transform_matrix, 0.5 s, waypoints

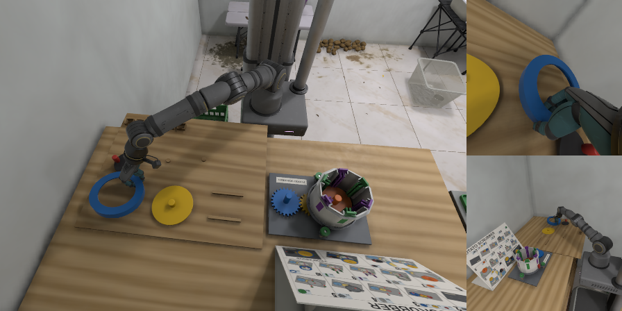R 510 -442 882, -8 10 -99, 63 -77 -13, 4, tips 12 28 104, 19 46 105, 5 44 104. Base. Camera 830 -87 1621, -53 -4 -85, -8 100 0
matrix: 0.773 0.629 -0.084 0.510 0.634 -0.767 0.101 -0.442 -0.001 -0.131 -0.991 0.882; gripper: 0.004; thumb: 0.012 0.028 0.104; index: 0.019 0.046 0.105; middle: 0.005 0.044 0.104
base: 0.000 0.000 0.000

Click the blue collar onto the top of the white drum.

matrix: 0.774 0.611 -0.167 0.493 0.634 -0.746 0.205 -0.424 0.001 -0.264 -0.964 0.895; gripper: 0.000; thumb: 0.015 0.043 0.099; index: 0.018 0.040 0.102; middle: 0.005 0.039 0.102
